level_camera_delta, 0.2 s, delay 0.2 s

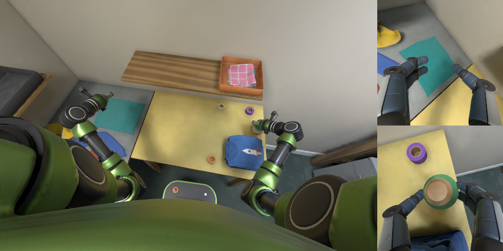R 453 793 413, 17 85 50, 95 1 -33, 57, tips 0 -37 145, 12 38 147, -12 38 146. L -440 599 453, -32 71 63, 77 -20 61, 47, tips 0 33 145, 12 -31 146, -12 -32 147. Base. Camera 869, 0 89 46, 100 0 0

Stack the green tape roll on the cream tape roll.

R500508500500500500485t500516497i500487498m500486498 L500500500t500500500i500500500m500500500 B500500500
